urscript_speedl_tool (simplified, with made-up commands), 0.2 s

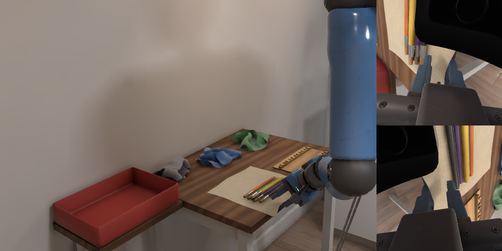R 332 685 1307, -51 71 49, -52 -71 49, 26. L 250 685 1216, -50 71 50, 52 71 -48, 26. Base. Camera 702, -2 33 94, 100 5 0

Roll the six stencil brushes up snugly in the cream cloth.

right: speedl(in_tool([-0.005, -0.011, -0.003, -0.03, 0.01, -0.05]), a=5)
right: rq_move(204)
left: speedl(in_tool([0.001, 0.012, -0.003, 0.00, 0.00, 0.00]), a=5)
left: rq_move(201)
set_base([0.000, 0.000, 0.00])
